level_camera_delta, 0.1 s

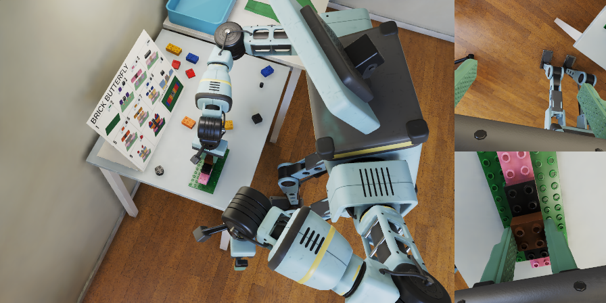R -1 1197 572, 0 100 0, -95 0 32, 30. L 68 847 199, 0 100 0, -3 0 100, 110. Base. Camera 2023, 5 89 45, 100 -5 0

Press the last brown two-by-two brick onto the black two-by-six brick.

R501509501500500500487 L500500500 B500500500
